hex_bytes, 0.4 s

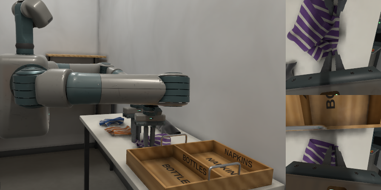R 42 431 1161, 0 100 1, -98 0 -22, 13. L -19 431 1305, 1 100 0, -84 1 -55, 13. Base. Camera 445, 1 16 99, 100 -4 0

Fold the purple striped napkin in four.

8047C08008167FF802FFF7FB7B980880F80B7FAFFF800800800
